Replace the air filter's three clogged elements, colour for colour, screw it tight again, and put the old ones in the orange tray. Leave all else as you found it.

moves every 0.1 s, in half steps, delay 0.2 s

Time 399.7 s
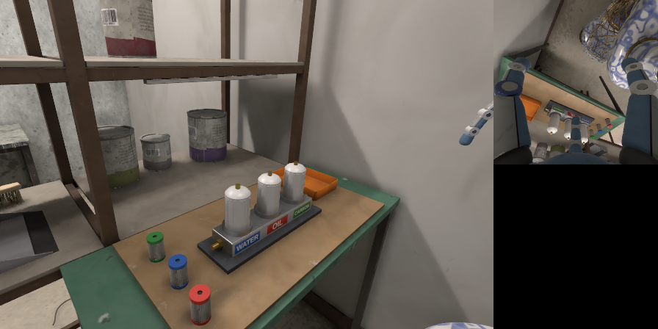C523 R626534363500600500430500428142t500418647i571541647m429541647e612473283

hold
B504499500
B513495500
B525491500
B533488500
B535488500
B532489500
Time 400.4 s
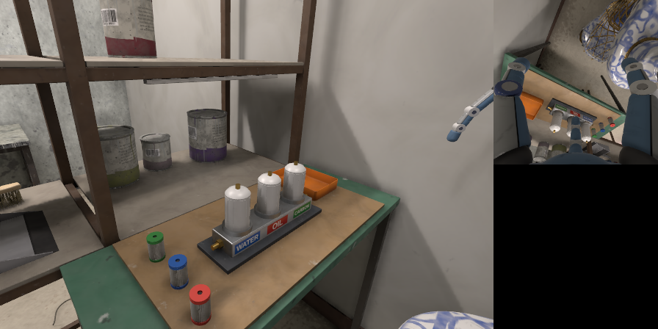C523 R623534370500600500430500428142t500418647i571541647m429541647e610473289

B524491500
B513495500
hold
hold
hold
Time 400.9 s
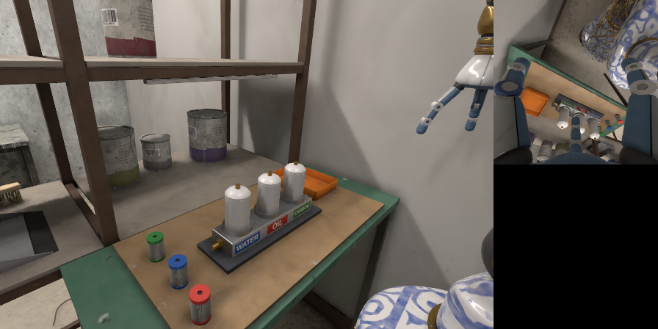C523 R617534382500600500430500428142t500418647i571541647m429541647e603473302

hold
hold
R493502502500520500500t500502500i499499500m501499500
R487504508500544500500t500507500i494497500m506497500
R476508512500570500500t500512500i490494500m510494500
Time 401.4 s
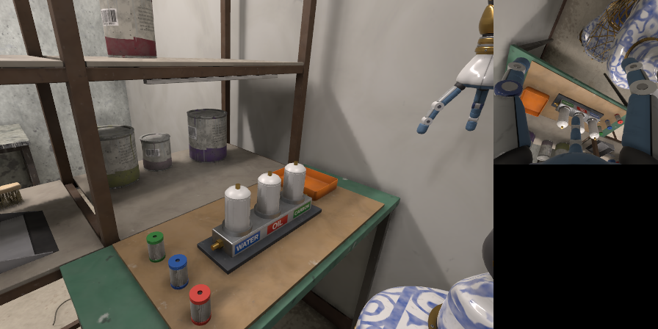C523 R617534382500600500430500428142t500418647i571541647m429541647e603473302

R467512515500594500500t500511500i490495500m510495500
R456516520500608500500t500509500i491495500m509495500
R447518525500612500500t500506500i491495500m509495500
R442520529500614500500t500505500i491494500m509494500
R439522529500616503500t500505500i491494500m509494500
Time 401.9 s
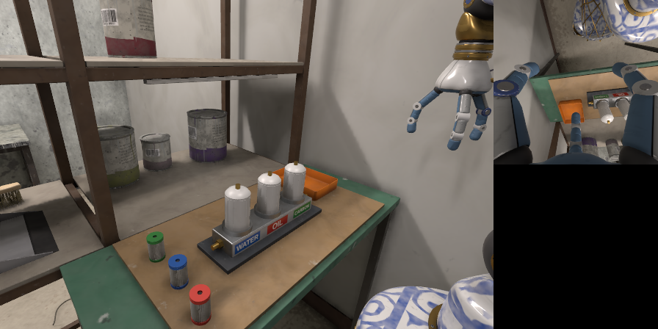C523 R608537386501600500400501501119t500433647i558534647m442534647e600473305

R437522528500616503500t500506500i491495500m509494500
R437520528500614500500t500507500i492496500m508496500
R438520531502614501500t500508500i496498500m504498500
R439522529502614501500t500508500i497498500m503499500
R440522528502614501500t500499500i496498500m504498500
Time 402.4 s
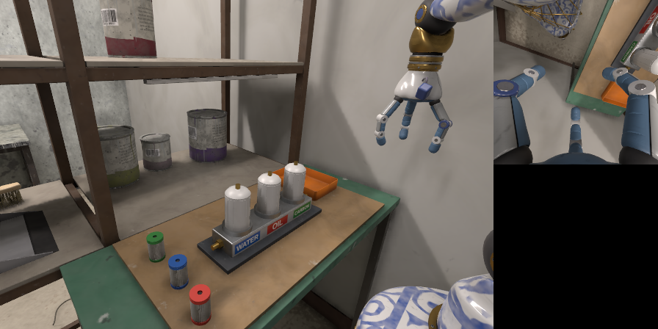C523 R593542393501600499444501583095t500440647i546527647m454526647e596472313

R437522528502614501500t500509499i482489497m518489497
R436522530500614503500t500501500i499500500m500499500
R438522531500614503500t500504500i503502500m497502500
R439520529500614500500t500502500i507504501m493505501
R439520529500614500500t500501500i505503500m496503500
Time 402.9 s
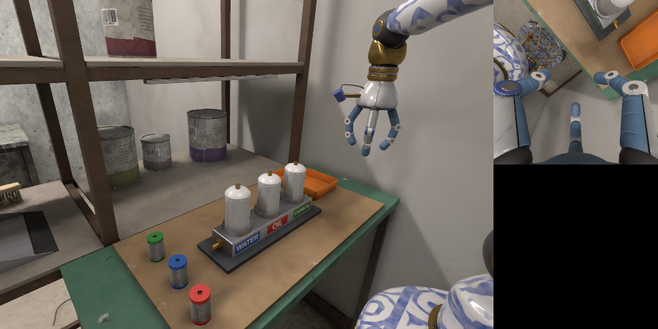C523 R575549402500600499555500584074t500449647i536521646m463521646e592473323

R439522529502614501500i502501500
R439522529502616501500
R439522529500614500500
R439522529500612500500
R439522529503612500500
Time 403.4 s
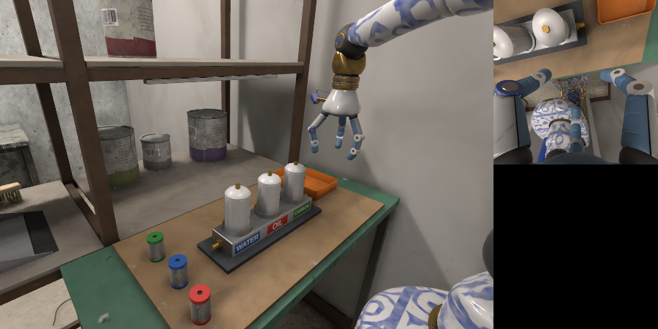C523 R560554409500600499600500503083t500450647i543525647m457525647e586476335

R441520526503610500500
R456514520502580501500
R473510513500548500500
R481510509500536500500e457512501
R480510510500532500500e429518488
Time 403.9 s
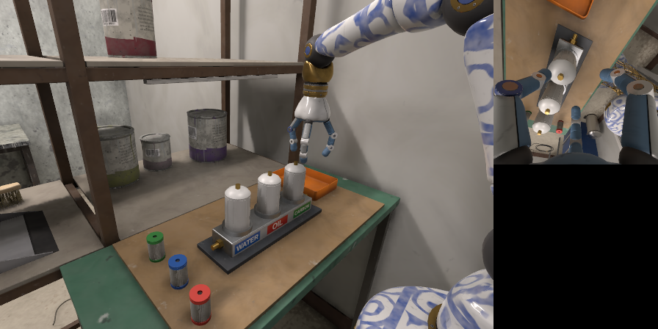C523 R544559417500600500557500418084t500450647i543525647m457525647e576481344

R476506509502520501500e435518487
R478506509503508500500e461514496
R490504507e482508501
hold
hold
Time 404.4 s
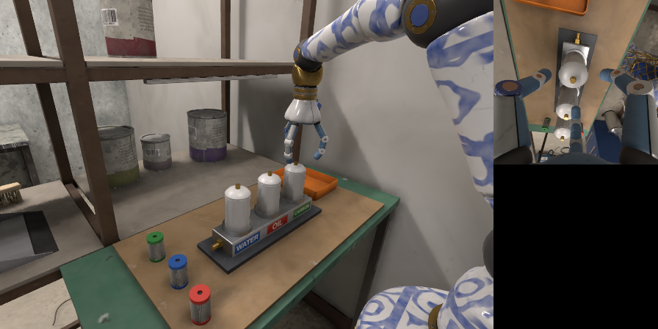C523 R539561419500600500540500408084t500450647i543525647m457525647e563485343

hold
hold
R500510500t500503500i498499500m502498500
R502522501499502502500t500505500i496497500m504497500
R500538503
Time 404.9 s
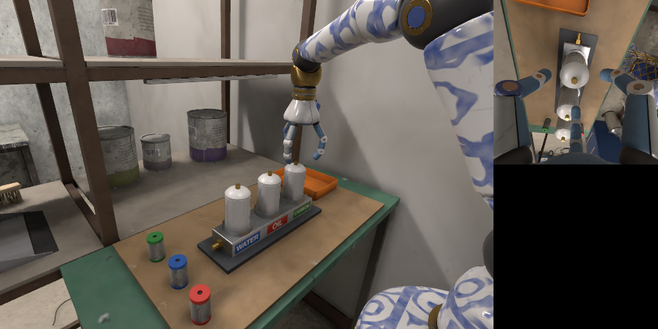C523 R538562420500600501540500408084t500450647i543525647m457525647e562485343

R499548504t500505500i496497500m504498500
R498552503t500505500i496498500m504498500
R499546502t500505500i495498500m505498500
R500534500t500505500i495498500m504498500
R501520498t500506500i495497500m504497500
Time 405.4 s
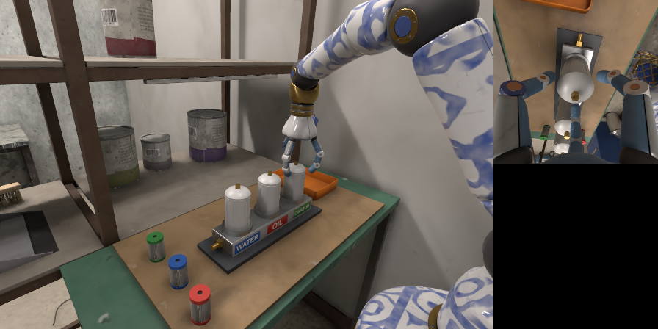C523 R538573420500600500539500408070t500458647i538521647m462522647e560487346

R501510498t500506500i495497500m504497500
Rt500506500i495497500m505497500
R500500500t500500499i495497500m505497500
Ri498499500m505497500
Rt500508498i492495498m507496498
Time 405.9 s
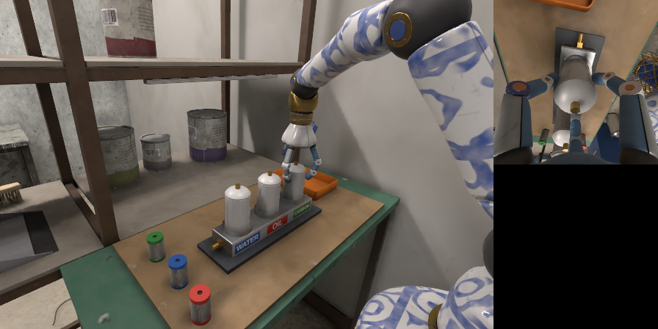C523 R538577420500600500539500408057t500463647i531518647m468518647e559488346

Rt500521494i478487491m522488491
Rt500532488i465480480m534481481
Rt500534485i462478476m537478477
R501498498500498500500
R501498498500486500500i463477477
R501498498500470500500t500532486m536479478
R501498498500448500500
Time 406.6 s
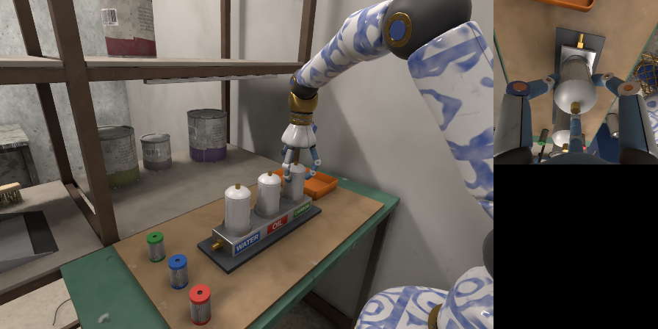C523 R538578420500600500541500409052t500466646i529518646m471517646e559488346

R500498497500428500500i467474478m539482478
R500496497500408500500
R500496497500392500500m540484478
R501498498500386500500
R501498498500386500500
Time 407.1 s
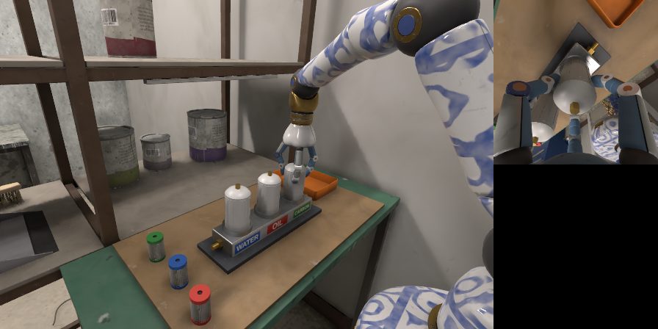C523 R538578421500600500586500449052t500465646i528518646m470515646e562487348

R501496498500386500500
R501496498500386500500i464475477m536480479
R503498500500388500500
R503498500500388500500
R503496500500388500500
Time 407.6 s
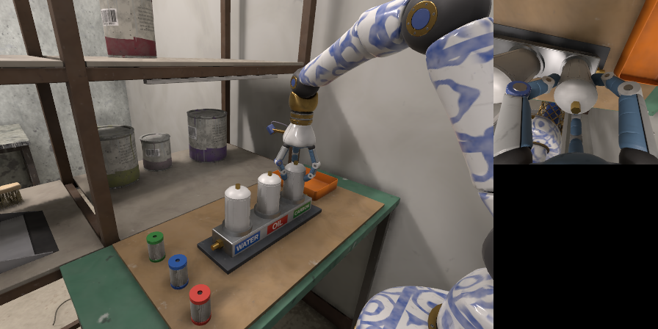C523 R538577420500600500587500550052t500466646i530517646m472517646e567486350

R501496498500388500500
R500498500500388500500
R500498500500390500500
R500496500500388500500
R500496500502388501500
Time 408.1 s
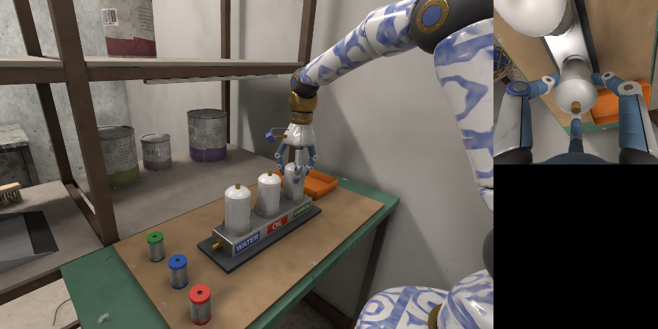C523 R538577421500600500501500600052t500466646i530517646m472517646e571486352

R501498498502390501500
R501498498500390500500
R500496500500388500500m535478479
R500496500500386500500
R501496498502388501500
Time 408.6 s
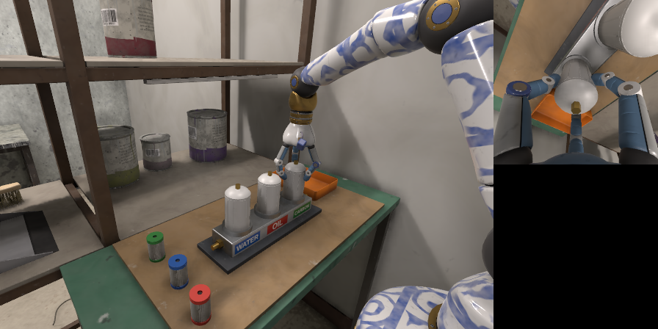C523 R538577421500600500420500560052t500466646i530517646m472518646e576486355

R501496498500390503500
R501496498499390502500
R501496498500388500500
R501494498502388501500
R501494498502388501500
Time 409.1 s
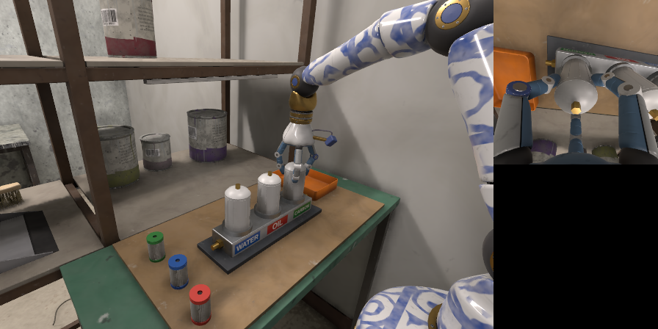C523 R538577421500600500413500451052t500466646i530517646m471517646e580487357

R501494498500388500500
R501494498499390502500
R501492498499388502500
R501492498502390501500e527508515
R501492498502402501500
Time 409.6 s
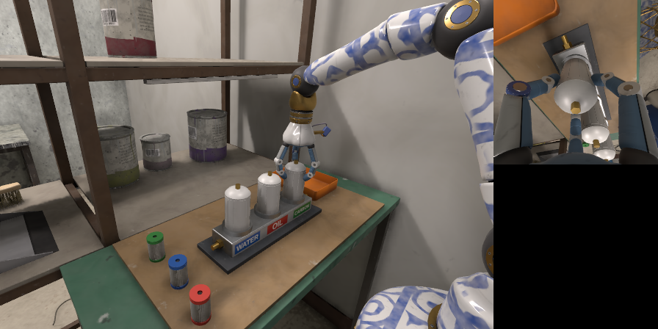C523 R538577421500600500498500400052t500466646i530517646m471517646e585488360

R501492498499418502500e527510517
R501492498499452502500e522508514
R500500500500484500500e511506508
R500500500500498500500
hold
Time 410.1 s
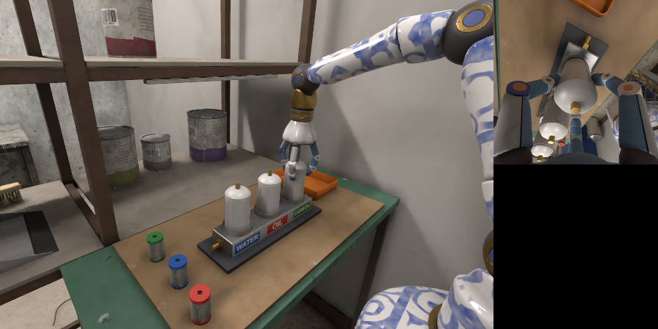C523 R538576421500600500563500422052t500466646i530517646m471517646e592490364

hold
R500486497
R498468499
R500448500e508494493
R502434501e512494494
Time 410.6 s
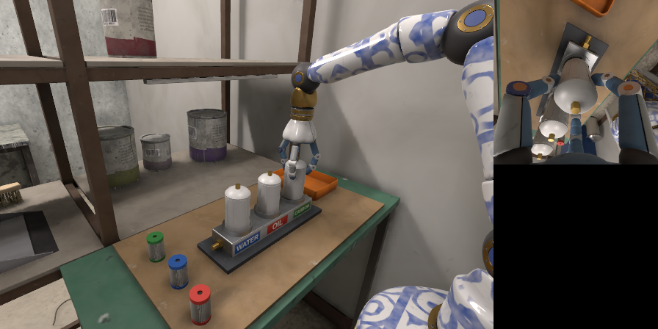C523 R538575420500600500563500422052t500466646i530517646m471517646e592490364

R502432501500506500500e504494491
R500438500500516500500
R500448497498542499500
R505458494498568499500
R511472488498590499500
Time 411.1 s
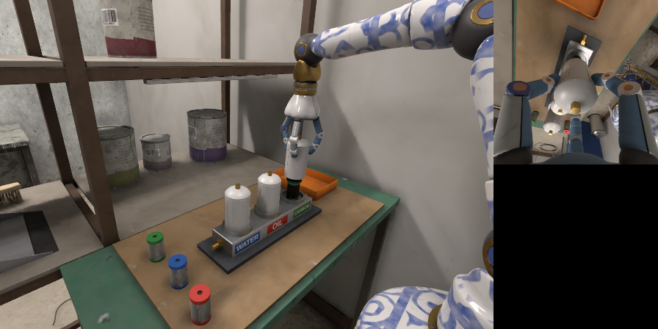C523 R538558420500600500555501417052t500466646i530517646m471517646e593488361

R519484481498602499500
R527498473498608499500
R532508466500608500500
R532516466500608500500
R530526470498608499500
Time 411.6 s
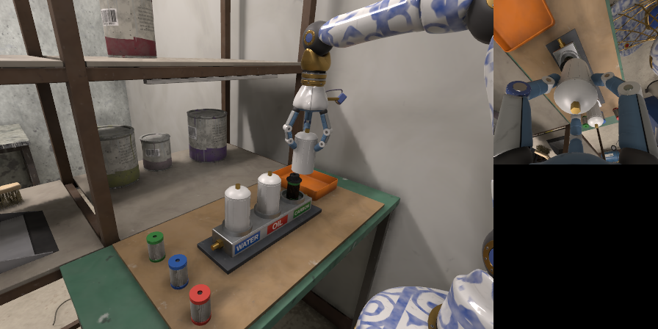C523 R543553415500600500469500405052t500466646i530517646m471517646e591482352

R527538473498608499500
R526546475498610499500
R526552472498610499500
R525556473498608499500
R525558473498608499500i464474476m534478479
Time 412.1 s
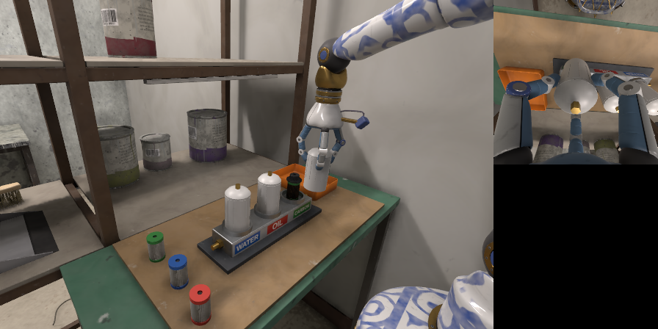C523 R550562408500600501406500467052t500466646i530517646m471517646e590478341

R525558476500608500500
R521560478500608500500
R517560483500604500500
R511556488500586500500e499506519
R505548494500562500500
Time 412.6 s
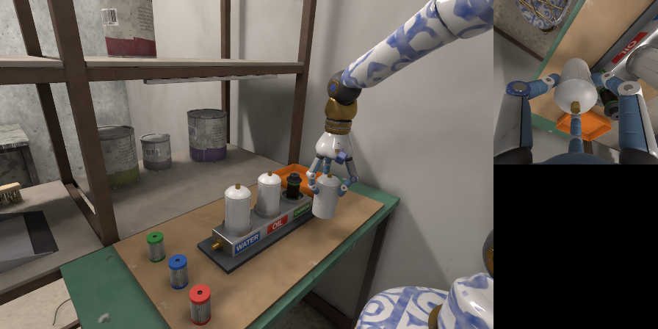C523 R557580401500600500428500570052t500465646i530517646m471517646e589477338

R501540498500536500500
R500532500500514500500
R500520500
R501512498
hold
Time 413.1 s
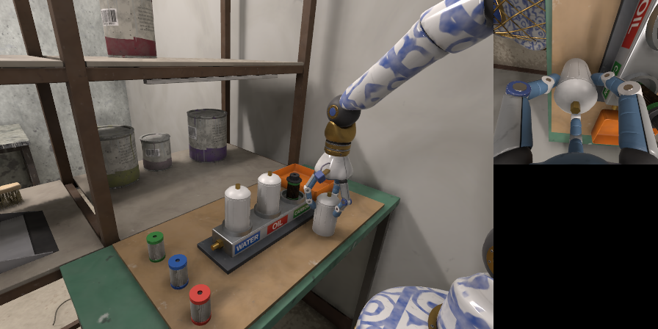C523 R558591400500600500462500592052t500465646i530517646m471517646e588478343

hold
R500502500
hold
R500498500
hold
R500500500
hold
Rt500527489i468478481m529480484
R500502500500498500500t500512497i485490495m513491496
R500502500500494500500t500499500i500500501m500500501
Rt500499500i501500500m499501500
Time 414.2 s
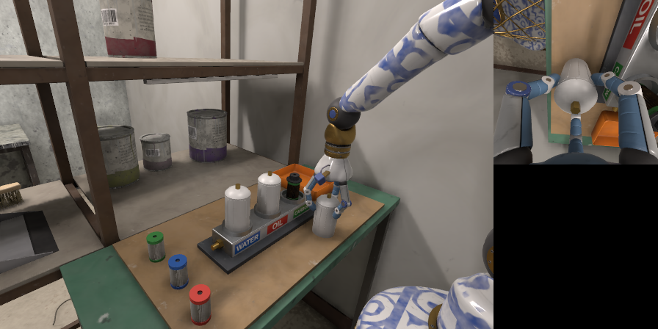C523 R558592400500600500461500592052t500465646i530517646m471517646e588479344

Rt500498500i502500500m499501500
R500500500i502500500m499501500
R500496500t500496500i504502500m497502500
R500486500t500495500m495503500
R500476500500504500500t500497500m496502500
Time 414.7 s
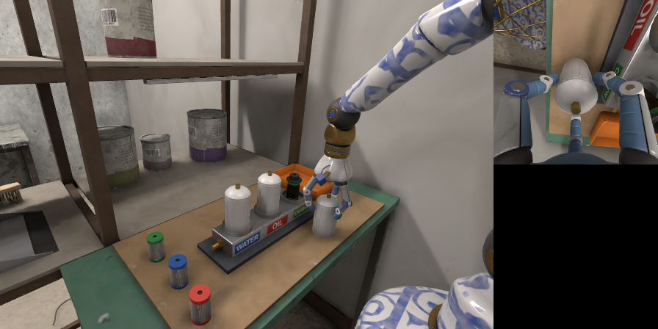C523 R558592400500600500459500591058t500462646i533519647m469518647e588479344

R500464500500522500500
R500456500500546500500
R499448502500572500500
R499446502498594499500
R494452508498604499500
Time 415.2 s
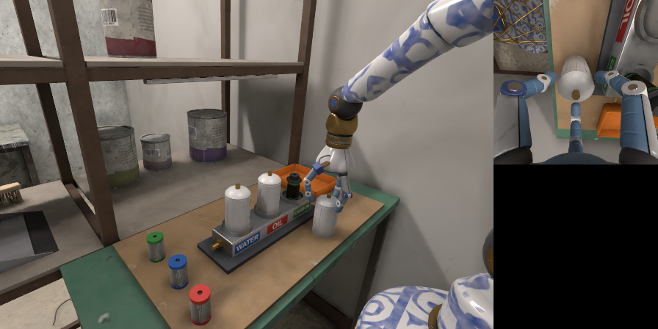C523 R558585400500600500475500597066t500459646i536520647m465520647e588477340

R487462515499606502500
R475470527500608500500
R466478537498608499500
R457484545500608500500
R455488548500608500500
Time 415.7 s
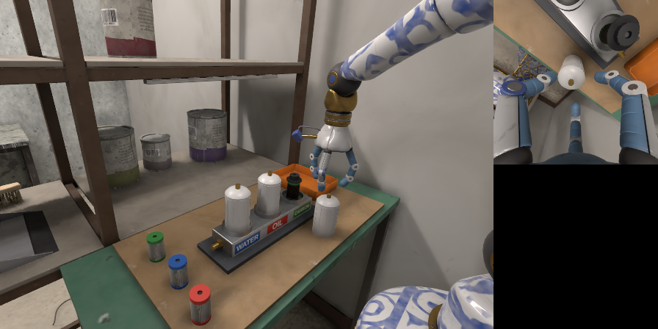C523 R555573403500600500564500577066t500459646i536520647m465520647e587476337

R453492547500608500500e472522544
R454498546500606500500
R463504540502594501500
R472512529503572500500
R481518519501544498500
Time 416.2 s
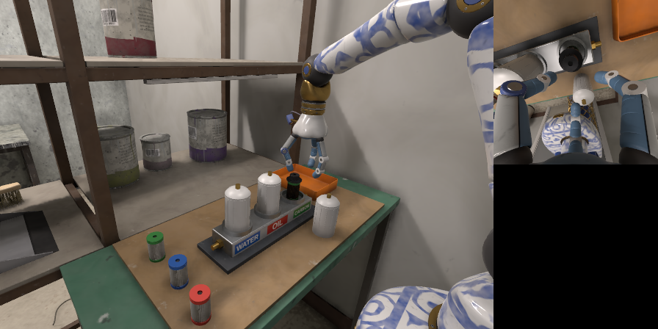C523 R543570416500600499599500486066t500459646i536520647m465520647e579482348

R490522510500520500500
R498514503
R500506500
hold
hold
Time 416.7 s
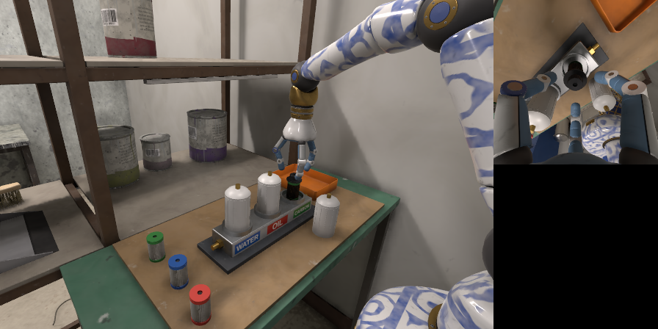C523 R538574421500600499587499451066t500459646i536520647m465520647e574486353

R500498500
hold
hold
R500508500t500501500i498499500m502499500
R500514500t500507500i493496500m506497500
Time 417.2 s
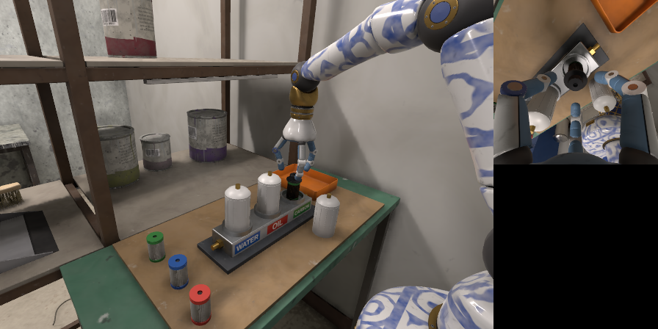C523 R538574421500600500587500451066t500459646i536520647m465520647e574485353

R500516500t500512500i489494500m511494500
R500512500t500512500i489494500m511494500
R500506500t500512500i489494500m511494500
Rt500512500i489493500m511494500
Rt500512500i489494500m511494500
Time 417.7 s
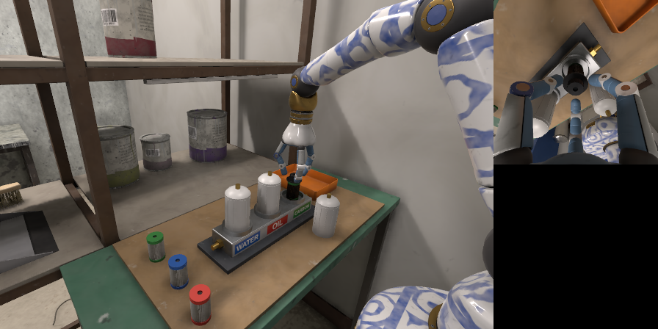C523 R538577421500600500587500451047t500469646i527516647m473516647e573486354

Rt500502499i495497498m504498498
Rt500507497i489494495m510494495
Rt500512494i484491491m516491491
Rt500514494i483490490m517490491
Rt500512495
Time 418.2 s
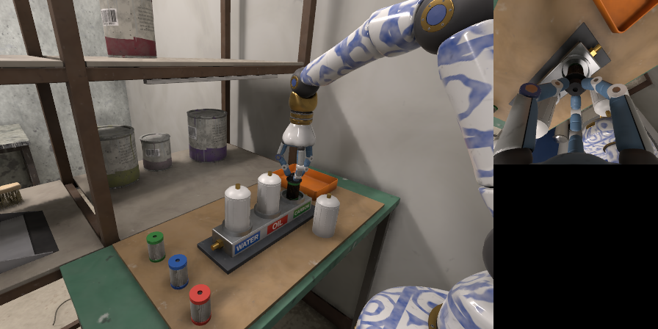C523 R538577421500600500587500451022t500481646i516509646m483510646e573486354

Rt500509496i487492493m513491493
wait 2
R498496499
hold
Rt500510496i486492492
Rt500512495i484490491m515490492
Rt500513494i482489489m517489490
R500496500502482501500t500514493i481489488m518488489
R500496500502450501500
R500496500500422500500
R500496500500402500500
R500496500500392500500
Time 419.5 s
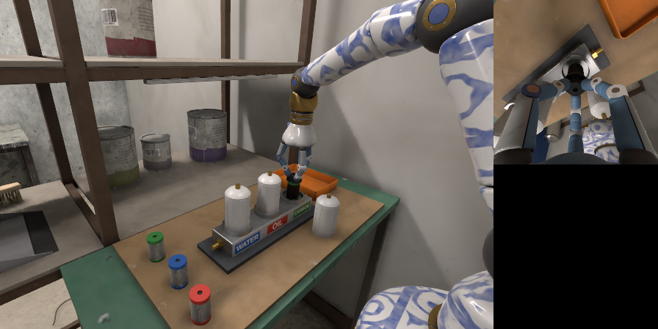C523 R538577421500600500594500467020t500482646i514510646m484509646e574486354

R500496500500390500500e522502511
R500496500502392501500i483487489m519490489
R500496500500392503500
R498496499500390500500
R500496500500390500500
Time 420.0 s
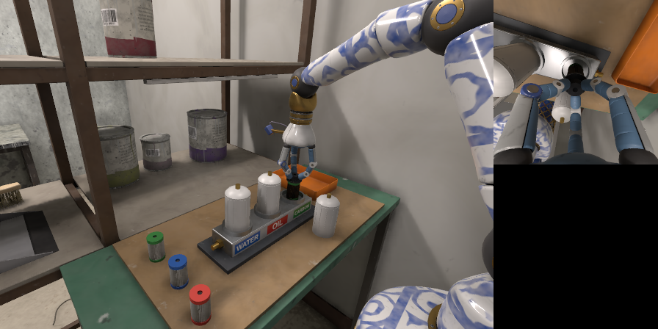C523 R538577421500600500586500550020t500482646i514510646m484509646e578486356

R498496499500390500500
R498496499502390501500e522504514
R498496499500390503500
R500496500499390502500
R500496500500390500500
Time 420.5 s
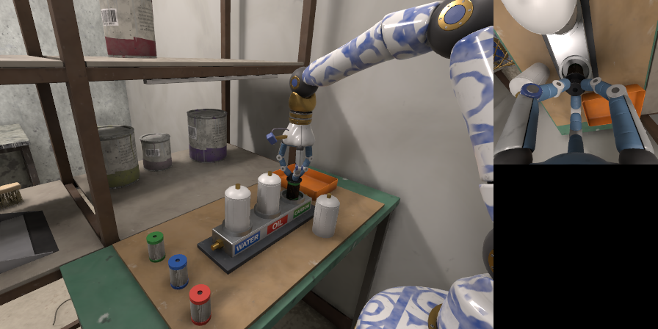C523 R538577421500600500491500600020t500482646i514509646m484509646e583487359

R500496497502390501500
R500496497502390501500
R500496497500390500500e523510517
R501496498500390500500
R501496498500390500500
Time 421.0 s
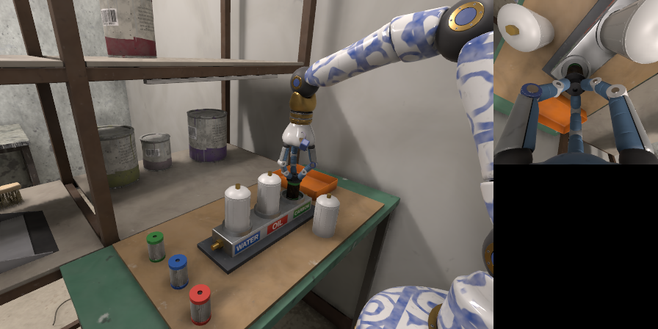C523 R538577421500600500410500544020t500481646i514509646m484509646e588489362

R501496498500390500500
R500496500500390500500
R501496498500390503500e529516518
R501496498500390503500
R501496498502396501500i484487489
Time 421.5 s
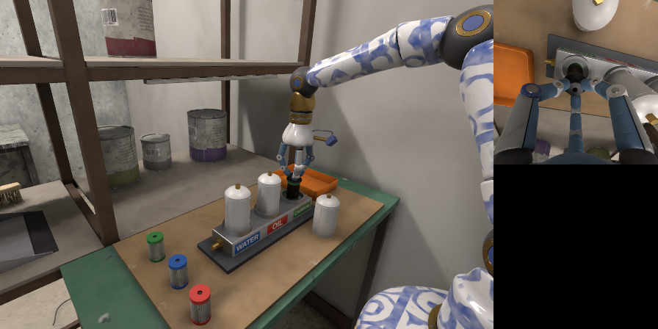C523 R538577421501600500416501446020t500481646i514509646m484509646e594492367

R500496500500408500500
R500496500500436500500
R500496500500470500500
hold
hold
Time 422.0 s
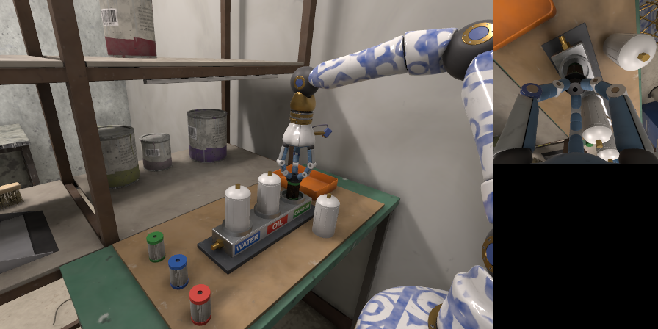C523 R538577421500600500486500401020t500481646i515509646m485509646e600496371

R500496500500504500500t500511495i487490492m514492492
R500496500500508500500t500504499i495497498m505497498
R500496500500516500500t500499500i500501500m499500500
R500496500500532500500t500499500i501501500m499500500
R500498500500564500500t500498499i501501499m498500499e492492491
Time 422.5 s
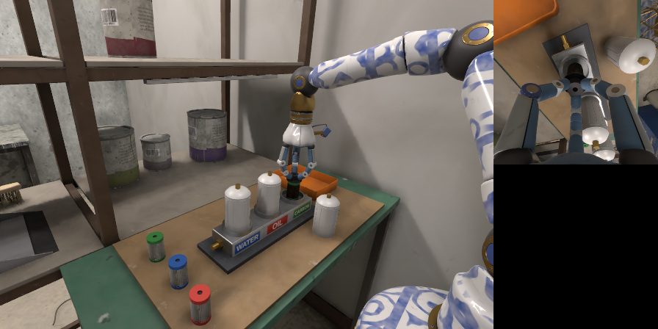C523 R538577421500600500487500401021t500481646i516509646m485510646e599496371

R500500500500594500500t500498499i501501499m498500499
R502500501500608500500t500498500i502501500m498501500
R500500500498610499500
R500500500498612499500i501501500
R502500501498610499500i502502500m499501500
